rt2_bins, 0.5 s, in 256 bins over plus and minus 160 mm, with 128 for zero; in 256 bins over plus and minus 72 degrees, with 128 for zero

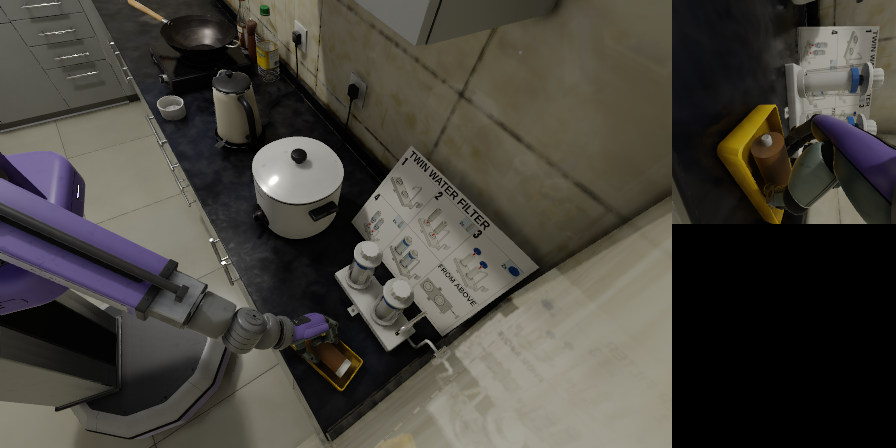R 590 -345 35, 33 -58 -74, 87 50 0, 46, tips 15 15 122, 23 76 123, 6 76 124, -8 28 64, -17 31 56. Base. Camera 474 -479 812, 28 49 -83, 93 -35 12

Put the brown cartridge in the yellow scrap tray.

0 127 127 191 145 138 129 128 128 129 128 128 128 128 128 129 127 128 129 135 128 129 134 128 128 128
